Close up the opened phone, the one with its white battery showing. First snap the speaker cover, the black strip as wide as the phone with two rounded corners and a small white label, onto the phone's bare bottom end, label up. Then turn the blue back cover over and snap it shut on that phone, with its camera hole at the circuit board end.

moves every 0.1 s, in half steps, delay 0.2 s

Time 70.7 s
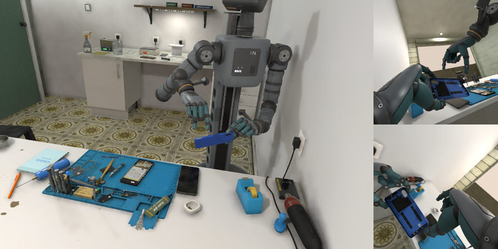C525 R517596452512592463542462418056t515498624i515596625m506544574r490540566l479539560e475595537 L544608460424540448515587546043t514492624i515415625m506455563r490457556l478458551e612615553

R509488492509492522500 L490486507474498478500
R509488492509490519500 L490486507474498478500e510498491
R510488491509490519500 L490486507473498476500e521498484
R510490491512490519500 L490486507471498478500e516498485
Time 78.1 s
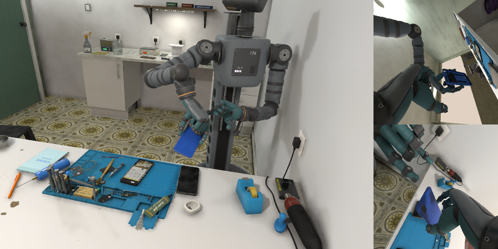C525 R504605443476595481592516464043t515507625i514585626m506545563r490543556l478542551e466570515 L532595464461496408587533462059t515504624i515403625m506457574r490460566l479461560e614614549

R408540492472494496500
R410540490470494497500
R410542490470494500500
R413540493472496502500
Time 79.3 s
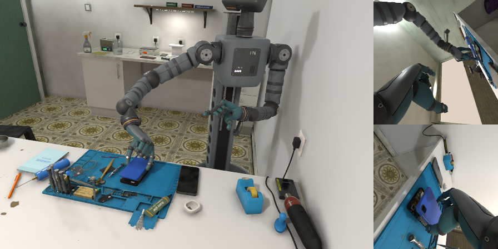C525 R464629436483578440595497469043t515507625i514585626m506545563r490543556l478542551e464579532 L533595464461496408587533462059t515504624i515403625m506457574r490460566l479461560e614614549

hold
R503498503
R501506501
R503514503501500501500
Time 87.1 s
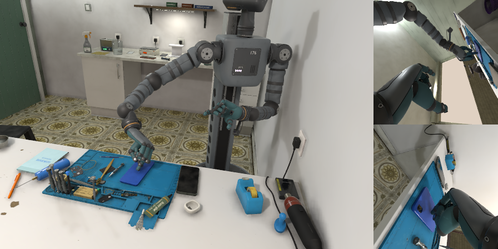C525 R464632436482577439595497469000t521544580i518545623m506543574r490540566l478539560e466581531 L533595465461496408587533462059t515504624i515403625m506457574r490460566l479461560e613614549

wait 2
R499492501
R497480506i499506502
R490452509i499505502
R481428523i500503501
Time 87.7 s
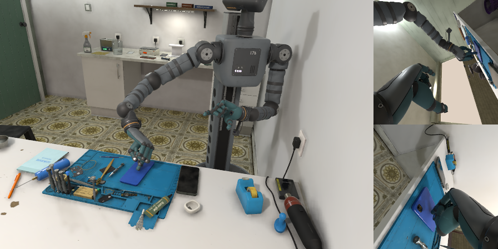C525 R463630436482578441595498469000t521544580i517547624m506543574r490540566l478539560e465579531 L532596464461496408587533462059t515504624i515403625m506457574r490460566l479461560e614614549

R464426538i500499500
R451442545
R449454544
R453460540
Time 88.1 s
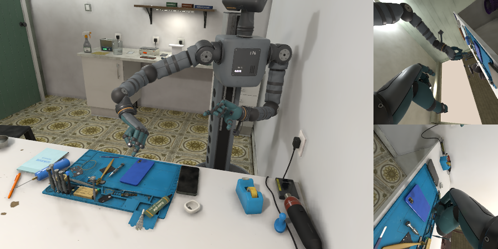C525 R457618441482578440595498469000t521544580i517549625m506543574r490540566l478539560e461573536 L533595464461496408587533462059t515504624i515403625m506457574r490460566l479461560e614614549

R460466536
R468470530
R473476524
R481482518
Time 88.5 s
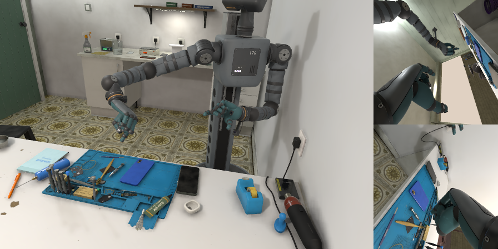C525 R447609449482578440595498469000t521544580i517547624m506543574r490540566l478539560e459571541 L533595464461496408587533462059t515504624i515403625m506457574r490460566l479461560e614614549

R491490511
hold
hold
hold
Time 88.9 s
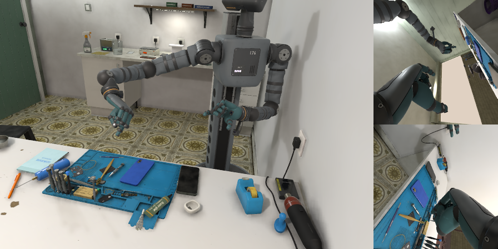C525 R443606452482578441595498469000t521544580i517547624m506543574r490540566l478539560e459570542 L533595464461496408587533462059t515504624i515403625m506457574r490460566l479461560e614614549

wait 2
Rt500500507i499510503m500500504r500500501
Rt498492528i499527505m499503520r500498513l500498505
Rt496469542i500544502m498523541r499510539l500501526
Rt495451533i504541498m498555543r497547553l497525545
Rt497454514i502530496m499551527r498564538l493556538
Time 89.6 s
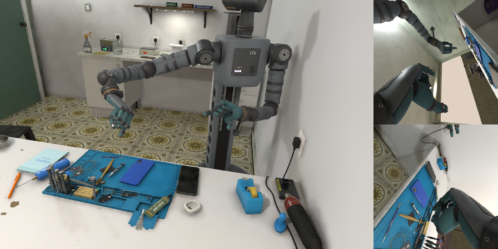C525 R443606452482578441595498469000t520541600i516566629m505544589r490538575l478537564e459570542 L533595464461496408587533462059t515504624i515403625m506457574r490460566l479461560e614614549

Ri503519496m500534508r499546514l494561513
Rt499489498i502511497m500516500r500521499l498536497
Rr500511498l500516494
hold
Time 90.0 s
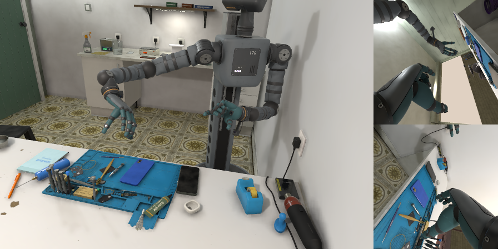C525 R443606452482578441595498469096t515489624i520604625m504602626r488599623l471598605e459570542 L533595464461496408587533462059t515504624i515403625m506457574r490460566l479461560e614614549

Rl500503498
Rm500501500
hold
hold
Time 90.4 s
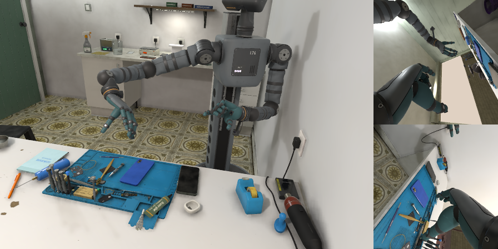C525 R443606452482578441595498469096t515488623i521605624m504606625r487607622l472602604e459570542 L533595464461496408587533462059t515504624i515403625m506457574r490460566l479461560e614614549

Rl500503498
hold
hold
hold
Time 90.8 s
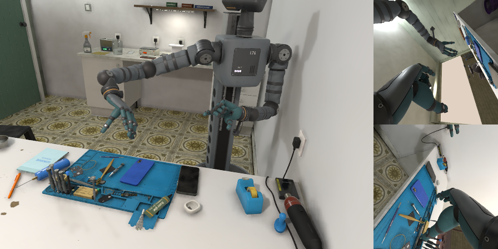C525 R443606452482578441595498469096t515488623i521605624m504606625r487607622l473601604e459570542 L533595464461496408587533462059t515504624i515403625m506457574r490460566l479461560e614614549

hold
hold
hold
hold
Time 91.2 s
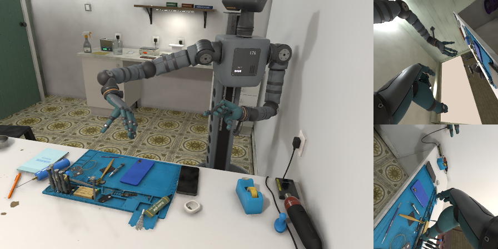C525 R443606452482578441595498469096t515488623i521605624m504606625r487607622l473601604e459570542 L533595464461496408587533462059t515504624i515403625m506457574r490460566l479461560e614614549

done
